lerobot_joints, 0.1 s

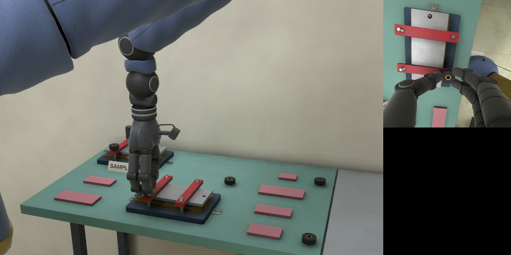R joints 111 16 -120 125 -60 4 -17, 561 8 877, 0 0 -100, -85 -52 1, 19, tips 0 -22 176, 15 20 178, -15 20 178. Torso joints 665. Base. Camera -56 -875 1376, 62 72 -31, 75 -66 -2
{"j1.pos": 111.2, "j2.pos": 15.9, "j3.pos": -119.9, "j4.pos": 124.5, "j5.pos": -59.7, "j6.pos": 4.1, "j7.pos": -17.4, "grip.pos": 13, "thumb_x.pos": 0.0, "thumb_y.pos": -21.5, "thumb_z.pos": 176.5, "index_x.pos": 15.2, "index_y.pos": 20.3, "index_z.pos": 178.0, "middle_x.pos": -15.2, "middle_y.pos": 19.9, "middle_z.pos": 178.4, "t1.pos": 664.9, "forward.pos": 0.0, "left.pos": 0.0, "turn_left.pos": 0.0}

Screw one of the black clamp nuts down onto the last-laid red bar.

{"j1.pos": 109.9, "j2.pos": 16.3, "j3.pos": -118.5, "j4.pos": 124.4, "j5.pos": -61.6, "j6.pos": 3.6, "j7.pos": 8.0, "grip.pos": 3, "thumb_x.pos": 0.0, "thumb_y.pos": -9.5, "thumb_z.pos": 172.3, "index_x.pos": 15.2, "index_y.pos": 10.0, "index_z.pos": 174.9, "middle_x.pos": -15.2, "middle_y.pos": 9.2, "middle_z.pos": 174.5, "t1.pos": 665.5, "forward.pos": 0.0, "left.pos": 0.0, "turn_left.pos": 0.0}
